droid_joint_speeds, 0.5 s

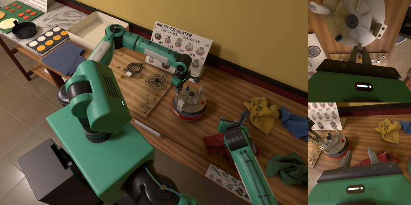R joints 69 69 -69 132 54 -51 40, 567 -216 1101, 69 42 -59, 52 -85 0, 52. L joints 96 32 -100 100 94 -82 -19, 585 112 1008, 0 -1 -100, -100 -6 0, 16. Torso joints 676. Base. Camera -10 -323 1887, 40 43 -81, 74 -67 1

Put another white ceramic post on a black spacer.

[0.00, 0.00, 0.00, 0.00, 0.00, 0.00, 0.00, 0.53, -0.02, 0.00, -0.01, -0.01, -0.02, 0.01, 0.00, 1.00, 0.000, 0.000, 0.000, 0.000]
